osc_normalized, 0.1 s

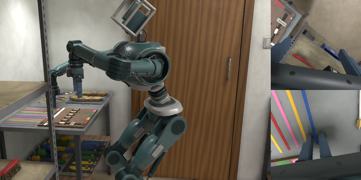R 487 -359 12, 0 0 -100, -46 -89 0, 14. L 401 162 231, 0 0 -100, 0 100 0, 110. Base. Camera 582 1465 582, -33 -91 -26, -94 34 0

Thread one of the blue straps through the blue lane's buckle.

[0.000, 0.000, 0.000, 0.000, 0.000, 0.000, 0.86, 0.000, 0.000, 0.000, 0.000, 0.000, 0.000, -1.00, 0.000, 0.000, 0.000]
